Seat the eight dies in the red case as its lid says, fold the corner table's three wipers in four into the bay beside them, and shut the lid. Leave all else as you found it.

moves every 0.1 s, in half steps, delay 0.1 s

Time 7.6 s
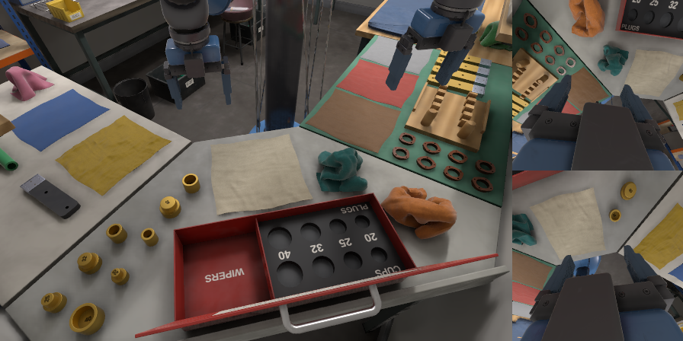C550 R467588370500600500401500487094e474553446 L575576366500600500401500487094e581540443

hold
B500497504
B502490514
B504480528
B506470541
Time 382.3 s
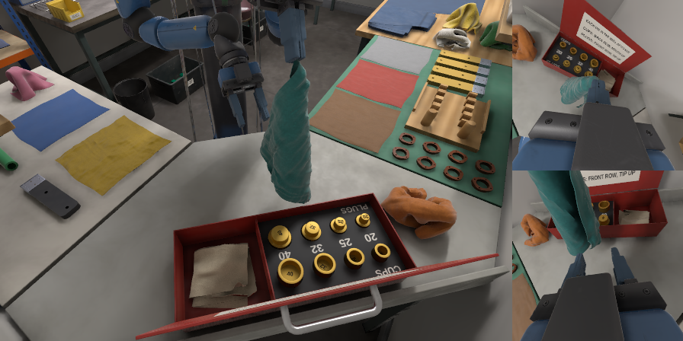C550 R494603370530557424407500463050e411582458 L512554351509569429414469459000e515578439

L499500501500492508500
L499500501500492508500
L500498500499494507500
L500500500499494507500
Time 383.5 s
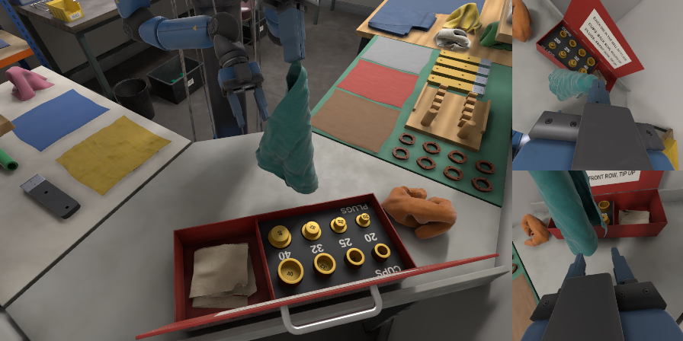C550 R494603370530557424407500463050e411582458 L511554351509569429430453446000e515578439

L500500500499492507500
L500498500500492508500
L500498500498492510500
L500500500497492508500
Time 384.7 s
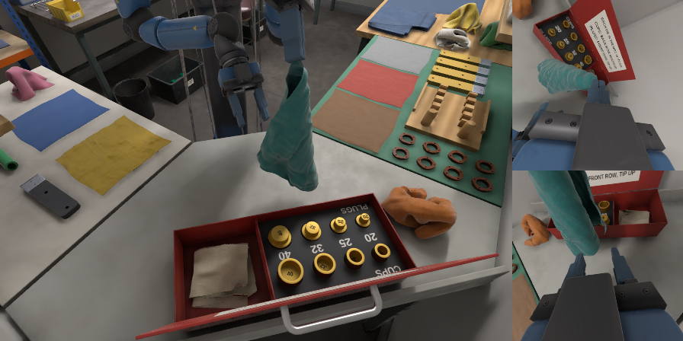C550 R494603370530557424407500463050e411582458 L511554351509569428450441437000e515578439

L500498500498492510500
L500498500497492508500
L500500500499492507500
L500500500500492508500
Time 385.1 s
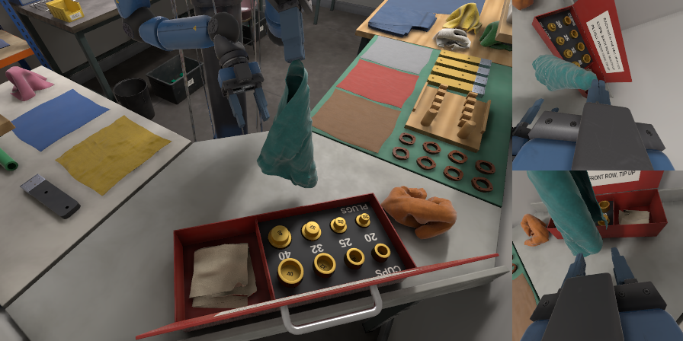C550 R494603370530557424407500463050e411582458 L511554351509569428458437434000e515578440

L500500500500492508500
L500500500499492507500
L500498500499492507500
L501498501500492508500
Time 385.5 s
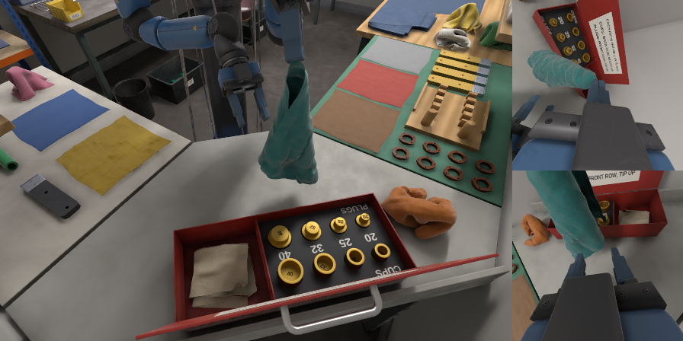C550 R494603370530557424407500463050e411582458 L511554351509569428466435432000e514578439

L501500501500492508500
L500500500497492508500
L499500501497492508500
L499498501499492507500
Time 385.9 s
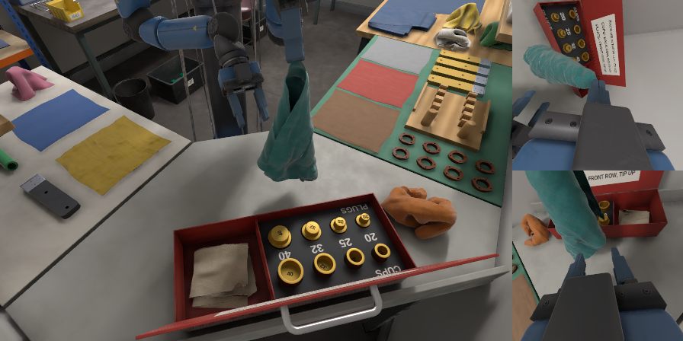C550 R494603370530557424407500463050e411582458 L511554351509569428475432431000e515578439

L500498500500494508500
L500500500500494508500
L500500500499492507500
L500500500499492507500
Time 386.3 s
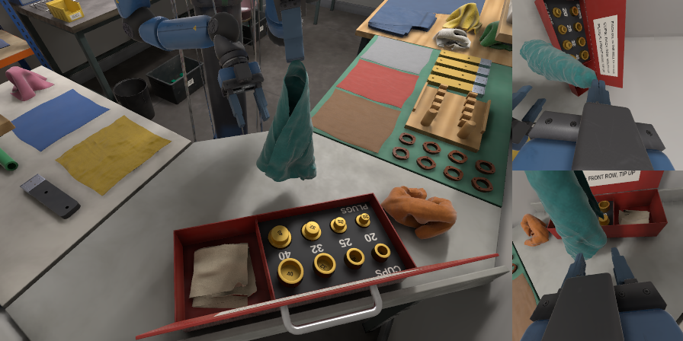C550 R494603370530557424407500463050e411582458 L511554351509569428483430430000e515578439

L500500500500492508500
L500500500500492508500
L500498500499492507500
L500498500497492508500
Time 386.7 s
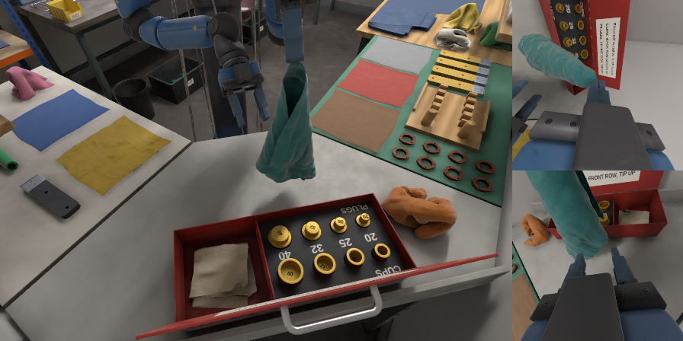C550 R494603370530557424407500463050e411582458 L511554351509570429491429430000e515578439

L499500501497492508500
L500500503499492507500
hold
hold
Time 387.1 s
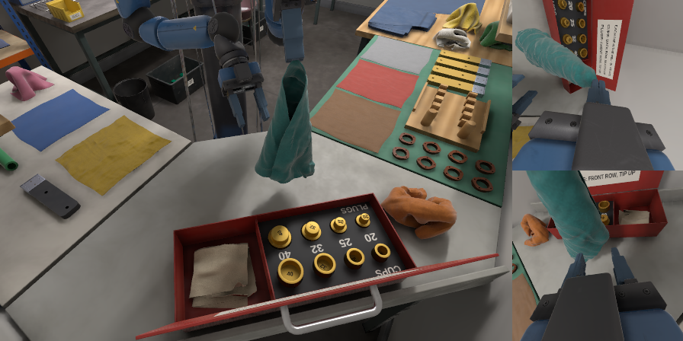C550 R494603370530557424407500463050e411582458 L511554351509569428499428431000e515578440

L500500500501500501500
hold
hold
hold
